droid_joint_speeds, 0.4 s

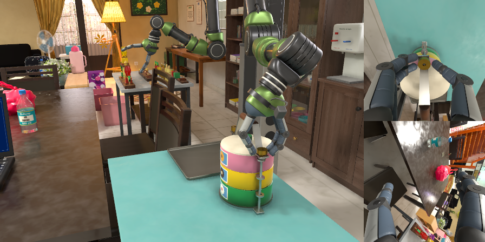R joints 12 -13 135 0 -109 0, 475 -304 1087, 79 -17 -59, 58 -12 80, 126, tips 0 -75 146, 12 74 147, -12 74 147. L joints 73 35 60 40 -90 98, 319 774 983, 0 0 -100, 98 -18 0, 28, tips 0 24 145, 12 -21 146, -12 -22 147. Torso joints 757. Base. Camera 696 1387 1288, -26 -91 -31, -96 28 -3

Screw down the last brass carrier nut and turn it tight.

[0.00, 0.00, 0.00, 0.00, 0.00, 0.00, 0.00, 0.000, 0.000, 0.000, 0.000, 0.000, 0.000, 0.000, 0.000, 0.000, 0.00, 0.00, -0.01, 0.00, 0.01, 0.00, 0.76, 0.000, -0.005, 0.000, 0.000, 0.000, 0.000, 0.000, 0.000, 0.000, 0.000, 0.000, 0.000, 0.000]
